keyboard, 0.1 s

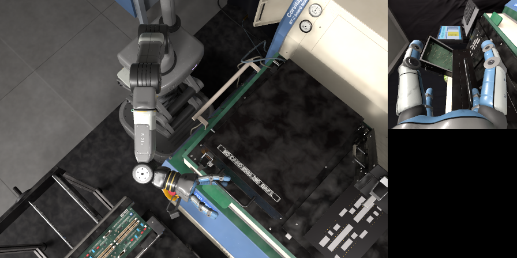R 74 1085 107, 94 -1 -34, 24 71 66, 126, tips 0 -73 123, 72 0 123, 0 73 123, -72 0 123. Camera 1658, 0 96 28, 100 0 0

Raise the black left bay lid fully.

> d1 r18 w2 e1 l1 x1
